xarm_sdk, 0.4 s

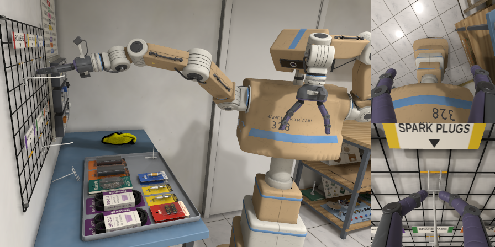R 371 -894 473, 41 -89 -20, -91 -41 -3, 18, tips 0 -18 146, 0 17 147. L 281 -42 339, 0 0 -100, 0 -100 0, 126, tips 0 75 146, 0 -74 147. Base. Camera 1131 -384 566, -96 -7 -28, -9 99 7
right.set_servo_cartesian([370.7, -893.6, 472.6, -171.8, -78.1, -73.8])
right.set_gripper_position(123)
right.move_thumb(0.0, -17.7, 146.3)
right.move_index(0.0, 17.2, 146.5)
left.set_servo_cartesian([281.4, -42.4, 339.2, -179.9, 0.1, 0.0])
left.set_gripper_position(850)
left.move_thumb(0.0, 74.6, 146.0)
left.move_index(0.0, -74.1, 146.5)
base.move(0.0, 0.0, 0.0)

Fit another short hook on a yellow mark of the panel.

right.set_servo_cartesian([362.7, -878.1, 472.2, -171.8, -78.1, -73.8])
right.set_gripper_position(126)
right.move_thumb(0.0, -17.9, 146.2)
right.move_index(0.0, 18.1, 146.8)
left.set_servo_cartesian([281.4, -42.5, 339.1, -179.9, 0.1, 0.0])
